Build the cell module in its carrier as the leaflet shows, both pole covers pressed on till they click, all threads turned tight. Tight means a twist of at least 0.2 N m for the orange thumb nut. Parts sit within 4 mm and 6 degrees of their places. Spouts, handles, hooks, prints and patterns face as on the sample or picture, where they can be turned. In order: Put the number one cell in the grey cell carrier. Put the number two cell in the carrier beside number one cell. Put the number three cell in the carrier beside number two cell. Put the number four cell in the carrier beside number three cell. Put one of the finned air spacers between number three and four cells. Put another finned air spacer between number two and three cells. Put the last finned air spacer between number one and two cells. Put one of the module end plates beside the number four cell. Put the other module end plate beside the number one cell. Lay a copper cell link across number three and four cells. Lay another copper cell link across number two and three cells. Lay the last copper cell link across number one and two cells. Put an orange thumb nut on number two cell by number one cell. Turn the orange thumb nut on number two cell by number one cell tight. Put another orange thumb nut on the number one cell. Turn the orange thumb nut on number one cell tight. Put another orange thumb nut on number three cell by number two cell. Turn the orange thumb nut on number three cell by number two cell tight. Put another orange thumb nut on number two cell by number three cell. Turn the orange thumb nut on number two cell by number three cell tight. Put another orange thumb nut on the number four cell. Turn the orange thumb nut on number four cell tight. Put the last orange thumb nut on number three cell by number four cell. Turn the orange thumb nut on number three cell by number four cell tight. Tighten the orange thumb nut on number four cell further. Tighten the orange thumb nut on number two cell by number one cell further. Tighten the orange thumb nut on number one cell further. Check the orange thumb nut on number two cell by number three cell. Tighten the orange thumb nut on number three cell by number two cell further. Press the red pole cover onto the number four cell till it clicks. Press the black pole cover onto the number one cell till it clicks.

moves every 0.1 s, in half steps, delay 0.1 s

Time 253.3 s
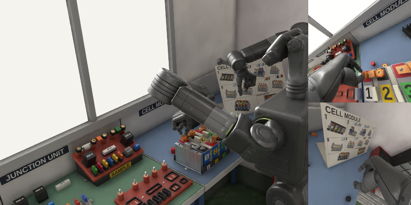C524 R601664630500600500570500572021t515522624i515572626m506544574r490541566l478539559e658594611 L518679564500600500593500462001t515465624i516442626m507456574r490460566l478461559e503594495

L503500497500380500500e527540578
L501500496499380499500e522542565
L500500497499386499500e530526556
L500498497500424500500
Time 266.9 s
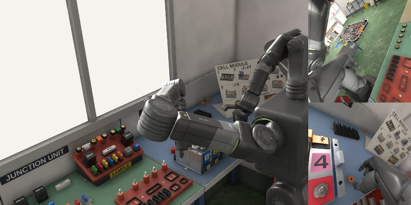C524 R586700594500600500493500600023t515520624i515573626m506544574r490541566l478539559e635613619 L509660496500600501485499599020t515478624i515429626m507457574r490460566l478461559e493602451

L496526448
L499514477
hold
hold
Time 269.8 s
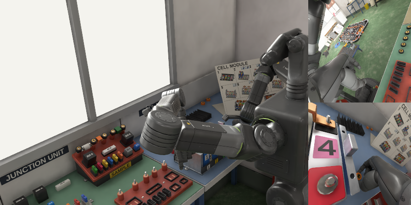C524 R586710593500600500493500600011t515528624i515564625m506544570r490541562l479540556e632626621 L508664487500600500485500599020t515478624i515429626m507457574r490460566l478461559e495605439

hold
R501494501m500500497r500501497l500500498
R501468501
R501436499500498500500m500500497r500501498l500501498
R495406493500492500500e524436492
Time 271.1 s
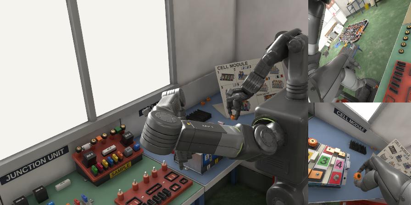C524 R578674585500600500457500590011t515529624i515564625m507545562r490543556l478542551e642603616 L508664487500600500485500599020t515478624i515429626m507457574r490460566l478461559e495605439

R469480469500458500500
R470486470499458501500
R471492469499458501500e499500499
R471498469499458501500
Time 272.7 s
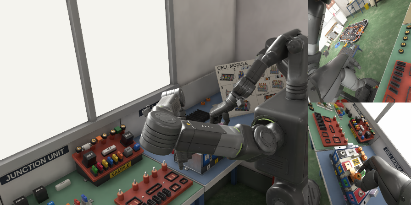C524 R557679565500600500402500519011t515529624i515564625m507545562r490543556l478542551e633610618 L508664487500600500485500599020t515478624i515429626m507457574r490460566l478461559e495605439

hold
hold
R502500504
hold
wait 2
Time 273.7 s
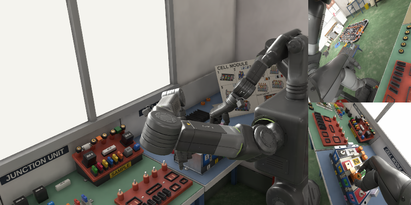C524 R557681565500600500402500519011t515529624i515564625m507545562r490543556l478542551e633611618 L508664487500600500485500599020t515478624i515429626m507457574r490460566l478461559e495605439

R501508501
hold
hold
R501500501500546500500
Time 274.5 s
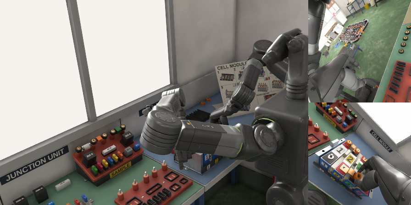C524 R557683565500600500429501571011t514529624i516564626m507545562r490543556l478542551e618611613 L508664487500600500485500599020t515478624i515429626m507457574r490460566l478461559e495605439

R503498500503612500500
R503496500501574499500t504512497
hold
hold
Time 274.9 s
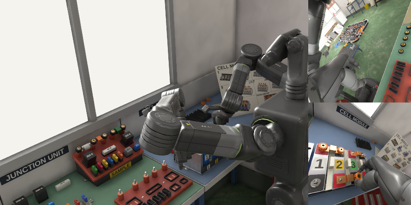C524 R557683565500600500484500599011t514529624i516565626m507545562r490543556l478542551e600611603 L508664487500600500485500599020t515478624i515429626m507457574r490460566l478461559e495605439

R503496500
hold
hold
Rt501506498i501493498
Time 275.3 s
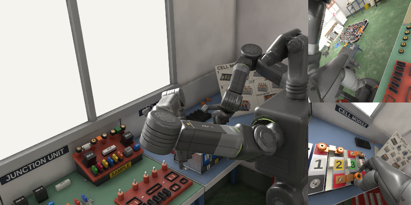C524 R557682565500600500484500599011t516529624i516565626m507545562r490543556l478542551e600611603 L508664487500600500485500599020t515478624i515429626m507457574r490460566l478461559e495605439

Rt501500500i501500500
Rt500499500i500501500
Rt500499500i500502500
R503498500t500498500i500502500
Rt500497500i500502500
Rt500497500i500503500m500500501r500500501l500500501
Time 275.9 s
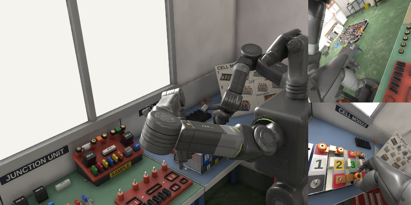C524 R557682565500600500484500599014t515527624i516567626m506545562r490543556l478542551e600611603 L508664487500600500485500599020t515478624i515429626m507457574r490460566l478461559e495605439

Rm500499505r500500503l501498503
Rm500498507r500499503l501497504
Rm500498508r500498507l501498505
R503490503i499500499m500500506l500499504e504486498
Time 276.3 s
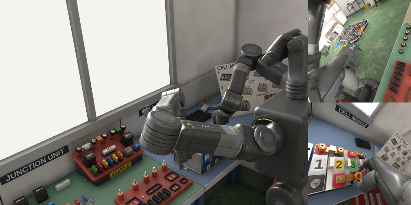C524 R557682565500600500484500599018t515524624i516570626m507544567r490542559l479540554e600611603 L508664487500600500485500599020t515478624i515429626m507457574r490460566l478461559e495605439

R503476503m500500504r499500504l500500503e508462488
R503474503r500500502e511456488
R504484501r500500502l500500502
Rm500501501
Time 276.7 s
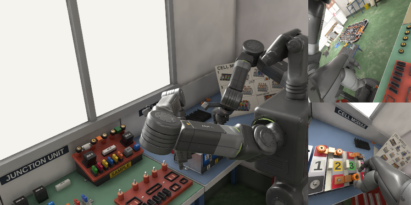C524 R557679565500600500484500599017t515524624i515570625m507543573r490541564l478539558e601606602 L508664487500600500485500599020t515478624i515429626m507457574r490460566l478461559e495605439

hold
hold
R501500501499458501500t500505500i500496500
R501498501499416501500t500511500i501491500
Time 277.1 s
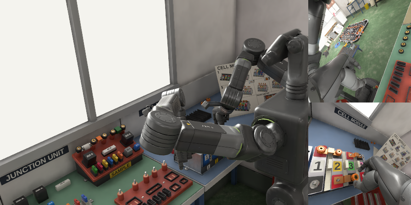C524 R557679565500600500483500599018t515524624i515570625m507544574r490541566l478539560e602605602 L508664487500600500485500599020t515478624i515429626m507457574r490460566l478461559e495605439

R504498501499392501500i501490500e589502553
R504498501500390500500t500502500i500499500
R503498500500390500500t500506498i500495498m500500498r500500499l501500499
R501498501499390501500t500502500i500497500m499500500r500499500l501500500e614528546
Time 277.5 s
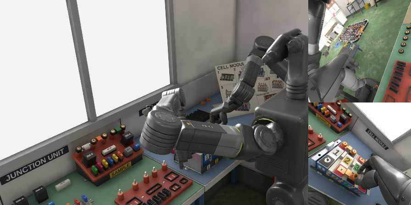C524 R558679565501600500422501562005t515533624i516563625m507544574r490541566l478539560e617606611 L508664487500600500485500599020t515478624i515429626m507457574r490460566l478461559e495605439

R501498501499398501500i500498501
R501498501499404501500i500500501m500500501r500500501e582504517
R503498500499414501500t500502500i500499500
R500496500499422501500t500508498i501493498m500500498r500501498l500501498
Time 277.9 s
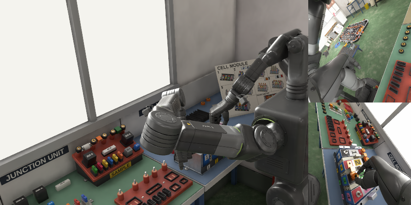C524 R558679565501600500400501497001t515535624i516560625m506544574r490540566l479539559e636610618 L508664487500600500485500599020t515478624i515429626m507457574r490460566l478461559e495605439

R500498500499426501500t500501500i500499500m500499500r499500500l500501500
R499498501499428501500t500497501m500500501l500500501e511534512
R499498501499426501500r500500501e497574519
R501500501500424500500e487596521
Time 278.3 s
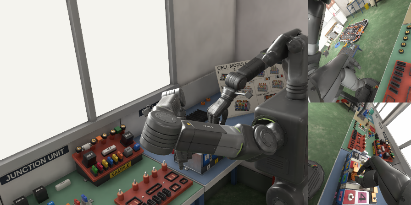C524 R557678565500600500414500449000t515537624i516558625m506544574r490540566l479539560e642612619 L508664487500600500485500599020t515478624i515429626m507457574r490460566l478461559e495605439

R503500503500416500500e471604514
R501498501500404500500
R501500499500394500500
R501500499500388500500
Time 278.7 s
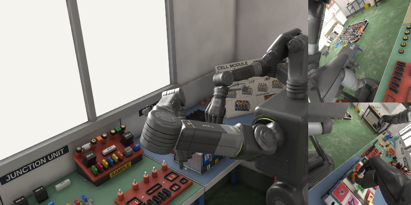C524 R558679565501600500459500409001t515535625i516558625m506544575r490540566l479539560e636631622 L508664487500600500485500599020t515478624i515429626m507457574r490460566l478461559e495605439

R501498499500388500500e407518475
R501498499500388500500e405504468
R503498500501390501500e407488462
R501498501501388501500
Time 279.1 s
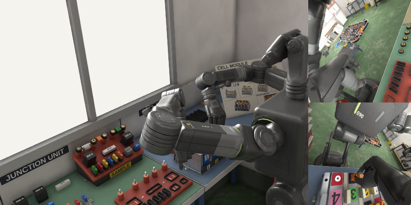C524 R557679565500600500533500406001t515535625i516558625m506544575r490540566l479539560e618635618 L508664487500600500485500599020t515478624i515429626m507457574r490460566l478461559e495605439

R503498500501388501500e418466453
R503500500500390500500e425438449
R504498501503412500500e451430459
R503498503501452499500
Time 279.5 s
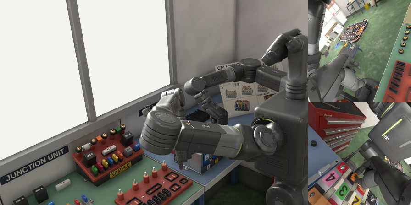C524 R557679565500600500589499455001t515535625i516558625m506544575r490540566l479539560e602629609 L508664487500600500485500599020t515478624i515429626m507457574r490460566l478461559e495605439

hold
R503500503
hold
R503500500
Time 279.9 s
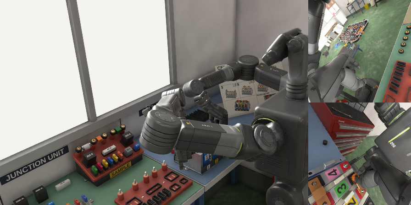C524 R557679565501600500594499466001t515535625i516558625m506544575r490540566l479539560e599624606 L508664487500600500485500599020t515478624i515429626m507457574r490460566l478461559e495605440

R501508499
R503516497500508503500
R503514500500546503500e525508520
R501512501500588503500e553506537
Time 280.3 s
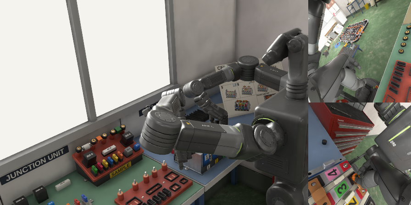C524 R558680565500600500593500462000t515535625i516557625m506544575r490540566l479539560e599625606 L508664487500600500485500599020t515478624i515429626m507457574r490460566l478461559e495605439

R500512503501616501500e572506546
R500512503500622500500e586504548
R499512504500622500500i499503502e594496545
R499510504501622501500e600492539
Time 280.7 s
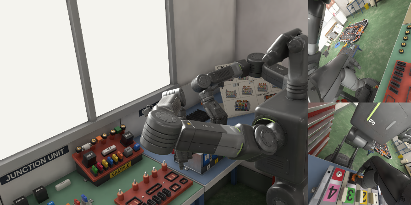C524 R558680565501600500541500409000t515535625i516556624m506544575r490540566l479539560e611625614 L508664487500600500485500599020t515478624i515429626m507457574r490460566l478461559e495605439

R499512504501622501500e599482530
R500512506501620501500i499504501e597468520
R500512506500612500500e581454508
R500512506501604501500i499505501e558432493
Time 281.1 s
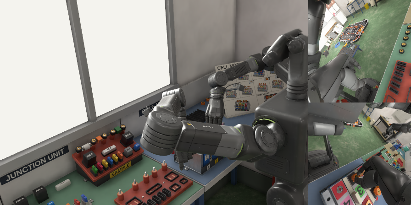C524 R558679565501600501461501408000t515535625i516557625m506544575r490540566l479539560e630620620 L508664486500600500485500599020t515478624i515429626m507457574r490460566l478461559e495605439

R502512504501590501500e534410477
R502512504500572500500i499505501e514408470
R502512504500558500500
R503512506501554499500i499506502e488422460
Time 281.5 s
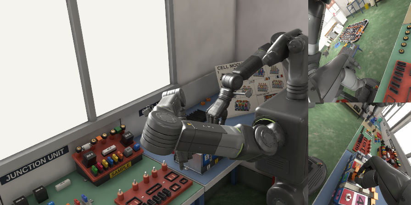C524 R557680565501600500418500443000t515535625i516556625m506544575r490540566l479539560e639605616 L508664486500600500485500599020t515478624i515429626m507457574r490460566l478461559e495605439

R504512504501554499500i498507502e487452472
R506512503500558497500e491500498
R504512504500562497500i498508502e490540520
R503512506501566499500e482562529
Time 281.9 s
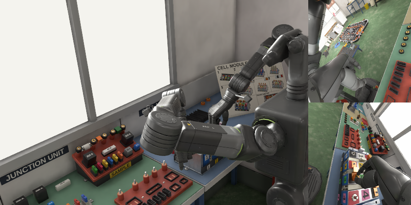C524 R557680564500600500402500478000t515535625i516557625m506544575r490540566l479539560e638595611 L508664486500600500485500599020t515478624i515429626m507457574r490460566l478461559e495605439

R502512507501574499500i498508502e462566525
R500512506500592497500
R502512504500608497500
R501512501501618499500e379488455
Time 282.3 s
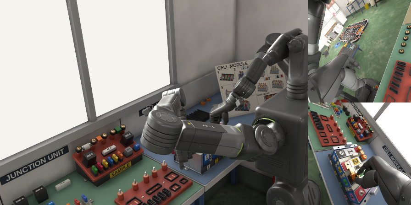C524 R557680565501600499405501533002t515535625i515559626m506544575r490540566l479539560e631605615 L508664487500600500485500599020t515478624i515429626m507457574r490460566l478461559e495605439

R501510501501620499500i499505500e376484440
R503510503501622499500t500500499e383494435
R503508503500620497500e400496434
R503508503500622497500e418500442
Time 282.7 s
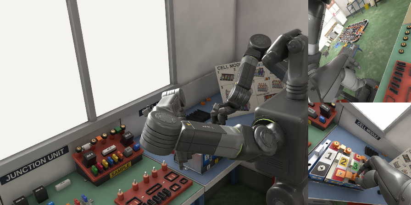C524 R557680565500600500459500591002t515535624i516560625m506544575r490540566l479539560e609602605 L508664486500600500485500599020t515478624i515429626m507457574r490460566l478461559e495605439

R504504501501608499500t501502499i500501500e438502452
R504496501501566499500t501507498i501495498m500499498r500500498l500500498
R504490501499512499500t502511497i502489497m500500497r500500497
R504490501497452500500t502512496i502488496m500500497r500500497l501500497
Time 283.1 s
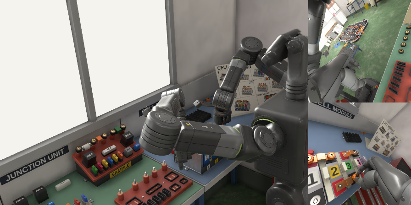C524 R557680565500600500517500599000t515537623i516559625m506544574r490540565l479539559e597602596 L508664487500600500485500599020t515478624i515429626m507457574r490460566l478461559e495605440

R504494501499406501500t501507498i501493498m500500497r500500497l501501497
R504498501500386500500m500500497r500500497
R503498500500382500500m500500497r500500497l500500498
R503498500500382500500t499493502i499505502m500499500r500500499l501500500
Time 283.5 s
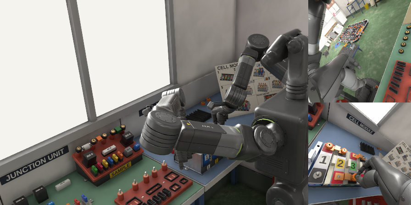C524 R557679565501600499456501590000t516542622i517553623m506544570r490540561l479540555e606601603 L508664487500600500485500599020t515478624i515429626m507457574r490460566l478461559e495605440

R501498501499382501500m500500502r500500505l500499504
R501500501499386501500m500501503e615532555
R501500501499392501500m500500502
R503498500499404501500m500500502l500500501
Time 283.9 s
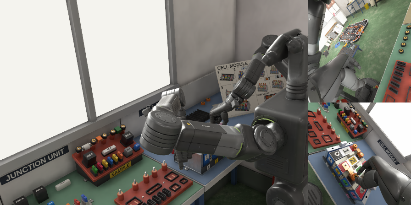C524 R558679565501600500405501531000t515536624i516558625m506544571r490540565l479539559e627606615 L508664487500600500485500599020t515478624i515429626m507457574r490460566l478461559e495605439

R501500501497414500500m500500502e560512514
R501498501497420500500m500500502
R499498501499424501500
R499498501499426501500
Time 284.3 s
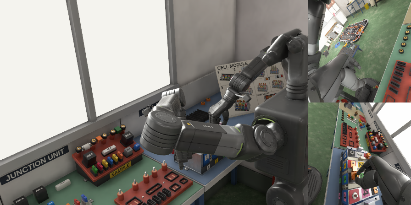C524 R558679565502600500404502472001t515535624i516558625m506544574r490540566l479539559e640609618 L508664487500600500485500599020t515478624i515429626m507457574r490460566l478461559e495605439

R500500503499426501500e495532509
R501498501500422500500
R503498500500416500500
R501500499500406500500
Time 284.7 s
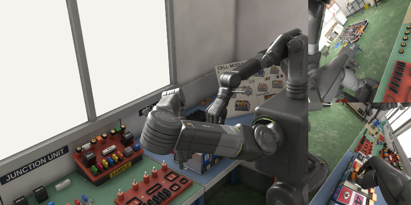C524 R557679565501600501431501428001t515535624i516558625m506544574r490540566l479539559e640615620 L508664487500600500485500599020t515478624i515429626m507457574r490460566l478461559e495605439

R501500501499396501500e430552497
R501500499499386501500
R501498499499382501500e401526475
R501498499500380500500
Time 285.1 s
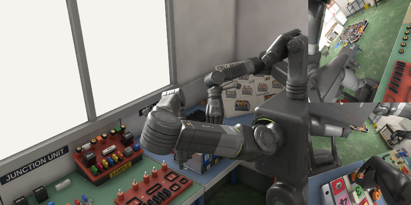C524 R557679565500600500496500400001t515535624i516558625m506544574r490540566l479539559e628626620 L508664487500600500485500599020t515478624i515429626m507457574r490460566l478461559e495605439

R503498500500380500500e402508460
R503500500500380500500
R501500501501382501500e417494452
R501500501501392501500e432468453
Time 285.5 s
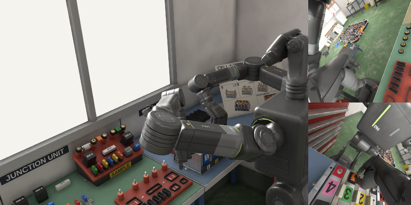C524 R557679565500600499571499429001t515535624i516558625m506544574r490540566l479539559e608629613 L508664487500600500485500599020t515478624i515429626m507457574r490460566l478461559e495605439

R504498501503432500500
R504496501503472500500
hold
R503500503
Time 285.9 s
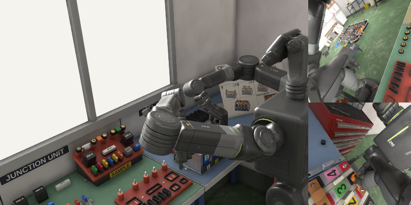C524 R557679565500600500593500463001t515535624i516558625m506544574r490540566l479539559e599625606 L508664487500600500485500599020t515478624i515429626m507457574r490460566l478461559e495605439

hold
hold
R501498499
R503498497
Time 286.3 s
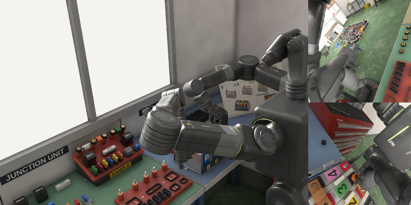C524 R557679565500600500593500463001t515535624i516558625m506544574r490540566l479539559e599625606 L508664487500600500485500599020t515478624i515429626m507457574r490460566l478461559e495605439

hold
hold
hold
R503508500
R503516500500508500500
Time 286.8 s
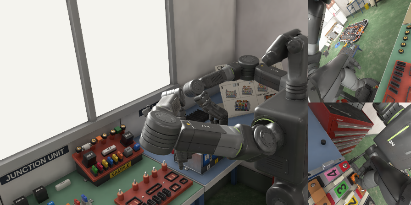C524 R557679565500600500593500463001t515535624i516558625m506544574r490540566l479539559e599625606 L508664487500600500485500599020t515478624i515429626m507457574r490460566l478461559e495605439

R503514500500546500500e522508517
R501512501500588503500e551506536
R500512503500614503500i499502501e576502547
R499512504499620501500i499503501e589500548
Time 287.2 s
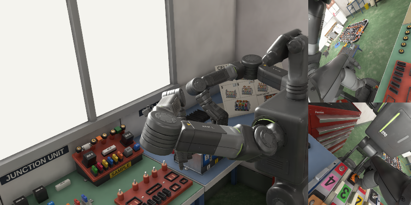C524 R558680565500600501572500431000t515535624i516556625m506544574r490540566l479539559e604625610 L508664487500600500485500599020t515478624i515429626m507457574r490460566l478461559e495605439

R499512504500622500500e597498544
R499512504500622500500i499504501e603492539
R502512504501622501500e601478529
R502512504501620501500e594464518
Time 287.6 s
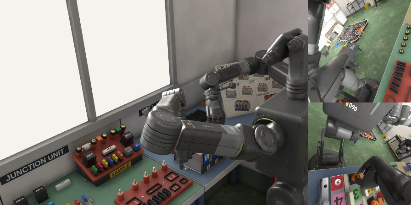C524 R557680564500600500498500400000t515535624i516557625m506544574r490540566l479539559e622624618 L508664487500600500485500599020t515478624i515429626m507457574r490460566l478461559e495605439

R502512504500608500500i499504501e574450505
R502512504499596501500i499504502e553432492
R502512504500584500500i499505502e529414477
R502512504500570500500e510410468
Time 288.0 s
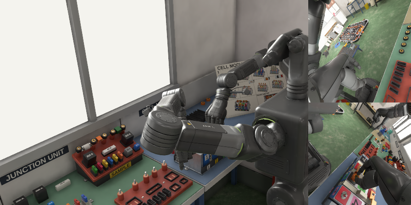C524 R557680565500600500433500426000t515535624i516557625m506544574r490540566l479539559e637614619 L508664487500600500485500599020t515478624i515429626m507457574r490460566l478461559e495605439

R503512503501556499500e492412461
R504512504501550499500i499506501
R504512504500550497500i499507501e482438463
R506512503500552497500e490488491
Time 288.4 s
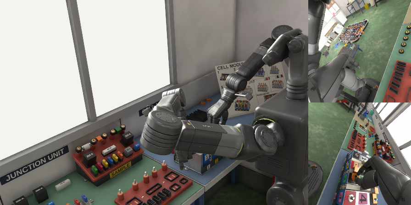C524 R557680565499600500409499458001t515535624i516557625m506544574r490540566l479539559e638596612 L508664487500600500485500599020t515478624i515429626m507457574r490460566l478461559e495605439

R506512503500562497500i499507502e493538520
R503512506500572497500e483572536
R502512507500580497500e463570529
R500512506500594497500
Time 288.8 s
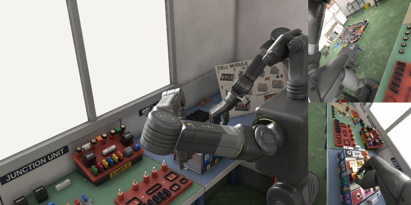C524 R558680564500600500400500499001t515535624i516558625m506544574r490540566l479539559e637599613 L508664487500600500485500599020t515478624i515429626m507457574r490460566l478461559e495605439

R502512504501606499500
R501512501501616499500e379488455
R501512501500620497500e375486441
R503512503500620497500e385494437
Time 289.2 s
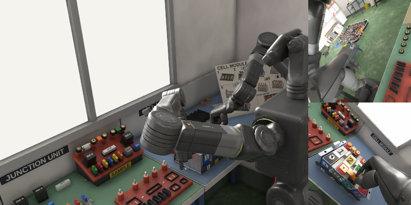C524 R557680565499600500425499567001t515535624i516558626m506544574r490540566l479539559e620602611 L508664487500600500485500599020t515478624i515429626m507457574r490460566l478461559e495605439

R506512503500620497500e399506439
R506510503500622497500e415514448
R507510501500614497500e433520458
R506502500499574499500i498506501e463512475
